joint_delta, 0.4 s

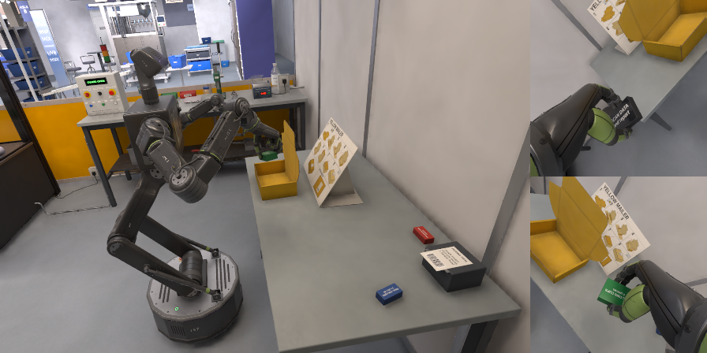R joints 57 65 -28 119 76 -90 24, 439 -278 1078, 0 0 -100, 95 32 0, 39, tips 15 18 124, 23 73 125, 6 72 125, -10 42 56, -22 42 51. L joints -12 57 27 124 70 -80 -2, 373 386 939, 1 -1 -100, -94 34 -1, 44, tips 16 -17 125, 24 -76 126, 7 -76 126, -10 -43 55, -22 -42 50. Torso joints 415. Base. Camera 291 -1291 1530, 11 88 -47, 98 -17 -8

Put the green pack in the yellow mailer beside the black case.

R505497499504499494505485t504538487i498480495m499481493r500500500l501499501 L494496509499502499494485t502471493i499512498m499516496r500500500l500500500 B502498501
